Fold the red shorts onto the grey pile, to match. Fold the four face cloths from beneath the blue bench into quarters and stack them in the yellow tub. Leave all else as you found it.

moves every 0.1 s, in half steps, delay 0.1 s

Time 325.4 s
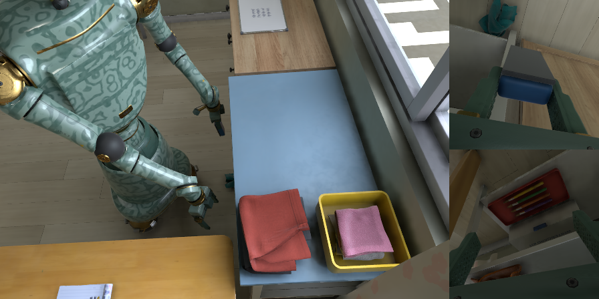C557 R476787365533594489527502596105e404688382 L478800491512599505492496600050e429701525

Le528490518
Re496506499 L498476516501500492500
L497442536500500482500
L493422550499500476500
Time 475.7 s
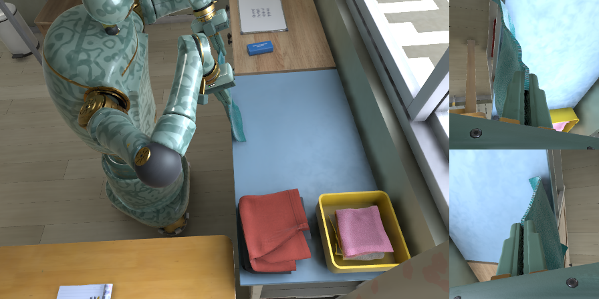C557 R495670406531594512405532495003e464629330 L492671459531592475595469504003e481655534

R496570500500500508500 L498570500500500506500
R512562498500500502500 L512560500
R532552499500500496500 L532552501500500498500
R544548502500500494500 L546548502500500494500e486574489
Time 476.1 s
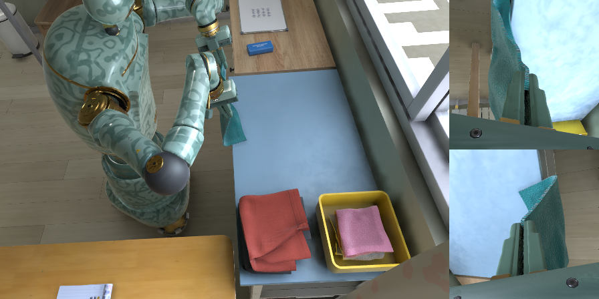C557 R497684406528595511404529495003e466637329 L494684459528593475596472504003e479668534

R546548502500500494500 L548546504500500492500
R546548502500500492500 L546546504498500492500
R546544502500500492500 L546542502498500492500
R550530502500500492500 L552530502500500492500
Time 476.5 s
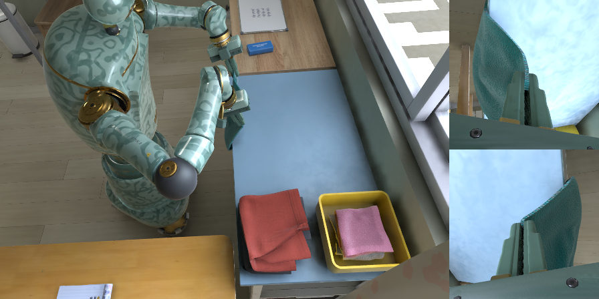C557 R506694406532594511406533496003e469645330 L504695459532591475594467504003e476683532

R556516500500500492500 L558516502500500492500e491540474
R560508500500500492500 L560508500500500492500e493534470
R560508502500500492500 L558508502500498492500e495530468
R558508502500500492500 L560506502500498492500
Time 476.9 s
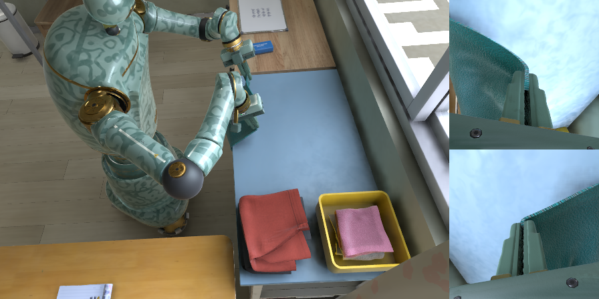C557 R518698407536592511407537496003e472649332 L516699460537590475593463504003e473692527

R558508502500500492500 L560506502500500492500
R558506502500498492500 L560504502500500490500
R558504502500500492500 L560504502500500490500
R560498502500500490500 L562496502498500490500
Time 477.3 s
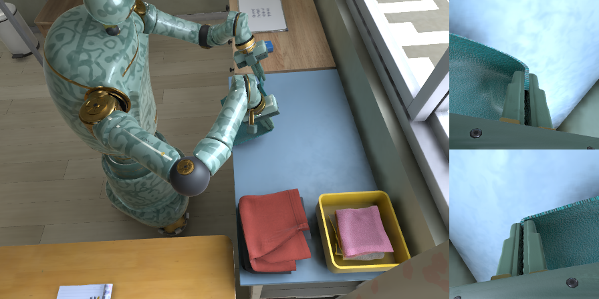C557 R531700407541591512409541495003e475653336 L528700460541588476591459504003e473696521

R566490503500500488500 L566486503498500488500e507498470
R566484503500500488500 L568480503501500486500
R566482503500500488500 L568480501501500486500
R566482503500500488500 L568480503501500486500
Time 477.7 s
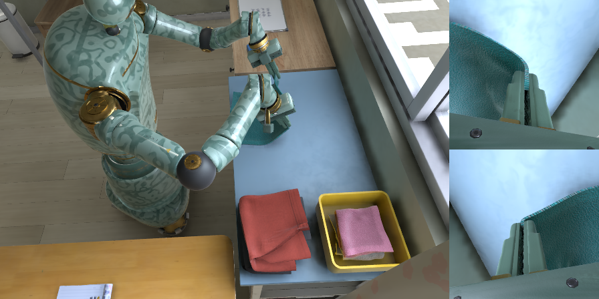C557 R545698408547588512412548496003e478654340 L542699461547585476588453503003e474696515

R566482503500500488500 L568480503498500488500
R566482503500500488500 L568478503498500488500
R562484502500500488500 L562480500500500488500
R540490502 L540484500500498490500
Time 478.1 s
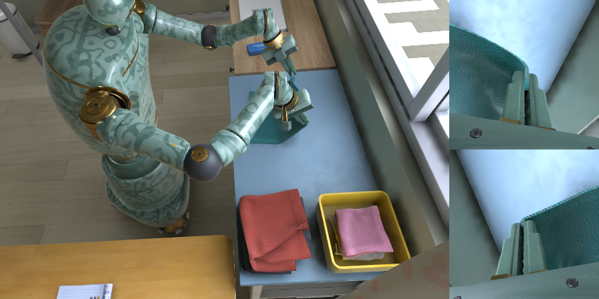C557 R559695408553584512416554496003e482655346 L556696462552582475584447503003e478690512

hold
hold
R496496500500500498500 L498496500
hold
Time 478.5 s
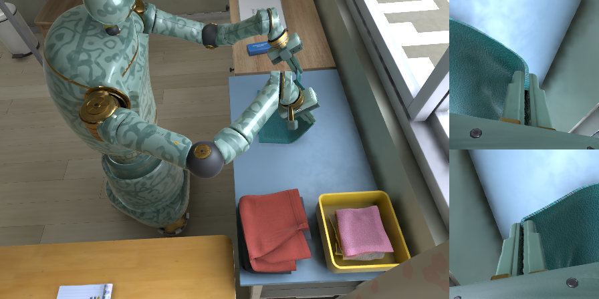C557 R562694408555583512417556496003e483656349 L559694462555580476583444504003e479688511

hold
hold
hold
R488498502500500496500 L490498500500500496500
R476500501500500494500 L480500501500500494500
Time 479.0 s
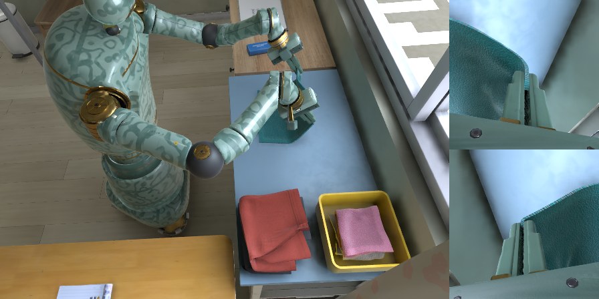C557 R562694408555582512417556496003e483656348 L560695462555580476583444504003e479688511

R470500501500500494500 L474500501500500494500
R470500501500500494500 L474500501500500494500
R472502501500500494500 L474502501500500494500
R470504499500500494500 L474502501500500494500
